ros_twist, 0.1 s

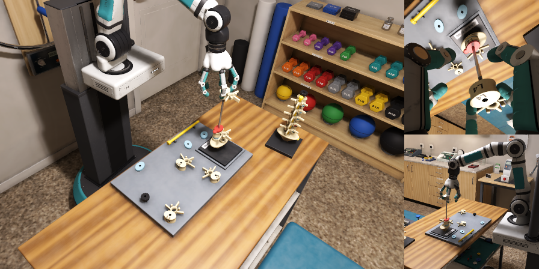R 545 34 312, 14 -1 -99, 99 -9 15, 80, tips 0 -48 147, 45 -15 147, 28 38 146, -29 39 147, -45 -14 147. Base. Camera 943 -790 921, -35 65 -68, 84 54 8

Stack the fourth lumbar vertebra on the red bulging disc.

twist: {linear: {x: 0.003, y: 0.005, z: -0.024}, angular: {x: 0.00, y: 0.00, z: 0.00}}
gripper: {position: 0.065}
thumb: {thumb_x: 0.000, thumb_y: 0.000, thumb_z: 0.000}
index: {index_x: 0.000, index_y: 0.000, index_z: 0.000}
middle: {middle_x: 0.000, middle_y: 0.000, middle_z: 0.000}
ring: {ring_x: 0.019, ring_y: -0.003, ring_z: -0.008}
little: {little_x: 0.000, little_y: 0.000, little_z: 0.000}
cmd_vel: {linear: {x: 0.000, y: 0.000}, angular: {z: 0.00}}
